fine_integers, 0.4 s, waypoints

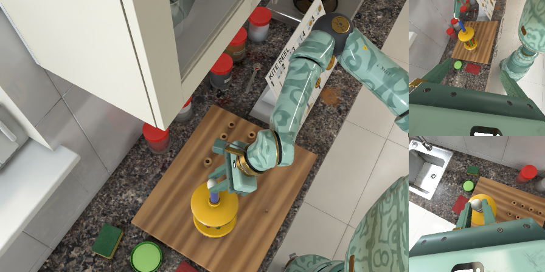R 498 -127 410, 58 12 -81, 20 -98 0, 24. L 403 261 511, 7 -74 -67, -88 27 -39, 110. Camera 441 228 1325, 10 -46 -88, -99 -14 -3
49768,-12716,40961,-29104,-2976,-9552,2398,40269,26093,51069,13565,-21896,10317,11000

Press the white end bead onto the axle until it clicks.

49472,-12657,40040,-29203,-2978,-9264,1383,40241,26073,51083,13563,-21899,10317,11000
